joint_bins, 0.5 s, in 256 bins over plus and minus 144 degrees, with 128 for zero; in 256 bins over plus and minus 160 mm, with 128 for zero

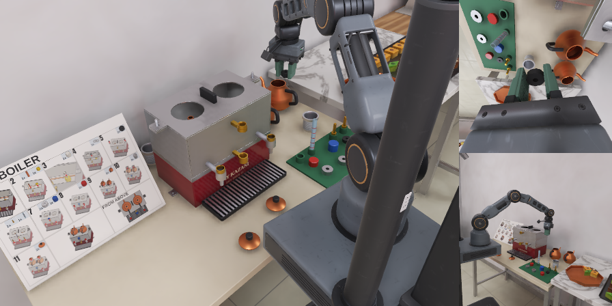R joints 21 44 72 -1 64 -137, 583 -201 1007, -1 -1 -100, 90 44 -1, 29. Torso joints 544. Base. Camera -268 540 1604, 66 -40 -63, -55 -83 -5

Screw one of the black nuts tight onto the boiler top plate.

120 131 117 128 136 102 2 128 128 128 128
